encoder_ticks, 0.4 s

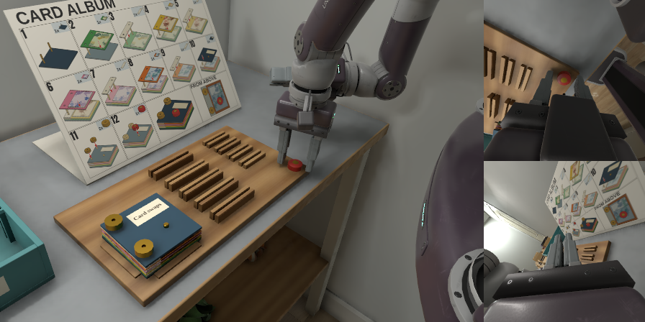R joints 32 15 79 81 -67 -88 -131, 464 -199 148, 82 57 0, 41 -59 -70, 8. L joints -45 38 29 79 -1 34 -36, 370 -124 34, 1 0 -100, -99 -14 -1, 44. Torso joints 683. Base. Camera 190 455 450, 37 -72 -59, -87 -50 7
2410,2217,2942,2970,1289,1048,560,8,1531,2478,2381,2942,2039,2438,1639,44,683,0,0,2048

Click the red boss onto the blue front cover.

2410,2217,2942,2970,1289,1048,560,9,1531,2486,2384,2937,2039,2430,1639,44,683,0,0,2048
